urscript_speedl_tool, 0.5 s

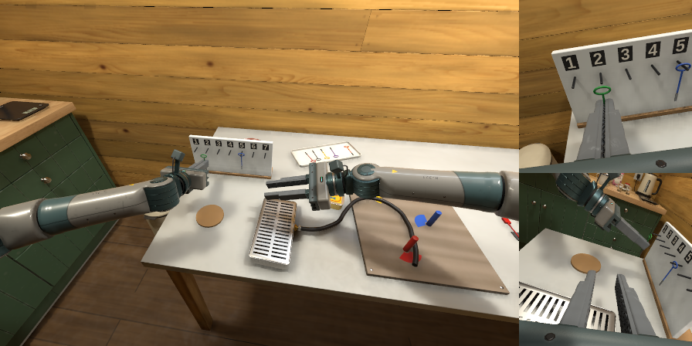R 31 462 454, -92 33 20, 14 -18 97, 30. L -195 486 608, 17 37 92, 98 -1 -18, 1. Base. Camera 579, 0 66 75, 100 0 0

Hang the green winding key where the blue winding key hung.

speedl(in_tool([0.000, 0.000, 0.000, 0.00, 0.00, 0.00]), a=5) # right
rq_move(195) # right
speedl(in_tool([0.000, -0.001, 0.008, 0.00, 0.01, 0.00]), a=5) # left
rq_move(254) # left
set_base([0.000, 0.000, 0.000])
